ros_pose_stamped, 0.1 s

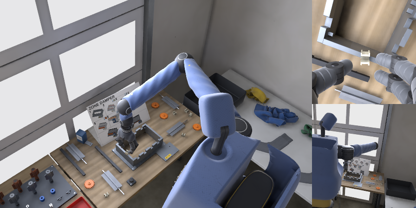R 648 -122 138, 0 2 -100, -98 -22 -1, 36, tips 0 -30 176, 15 28 178, -15 29 178. Base. Camera -165 689 1736, 42 -55 -72, -76 -64 5
pose: {position: {x: 0.6476, y: -0.1216, z: 0.1381}, orientation: {x: -0.779, y: 0.626, z: 0.003, w: 0.007}}
gripper: {position: 0.0360}
thumb: {thumb_x: 0.0000, thumb_y: -0.0300, thumb_z: 0.1765}
index: {index_x: 0.0152, index_y: 0.0285, index_z: 0.1778}
middle: {middle_x: -0.0152, middle_y: 0.0286, middle_z: 0.1779}
base: {forward: 0.0000, left: 0.0000, turn_left: 0.000}

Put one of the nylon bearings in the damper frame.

pose: {position: {x: 0.6469, y: -0.1217, z: 0.1330}, orientation: {x: -0.785, y: 0.620, z: 0.003, w: 0.000}}
gripper: {position: 0.0364}
index: {index_x: 0.0152, index_y: 0.0284, index_z: 0.1778}
middle: {middle_x: -0.0152, middle_y: 0.0291, middle_z: 0.1780}
base: {forward: 0.0001, left: 0.0001, turn_left: 0.000}
